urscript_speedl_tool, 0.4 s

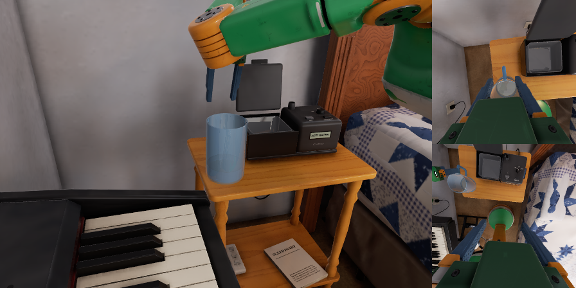R 305 10 669, 0 100 0, 97 0 26, 80. L 19 244 736, -7 95 29, 97 0 24, 50. Camera 1015, 1 46 89, 100 -2 0

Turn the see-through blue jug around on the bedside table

speedl(in_tool([-0.003, 0.003, 0.000, 0.00, 0.00, 0.00]), a=5) # right
rq_move(0) # right
speedl(in_tool([-0.002, 0.002, -0.003, 0.00, 0.00, 0.00]), a=5) # left
rq_move(96) # left
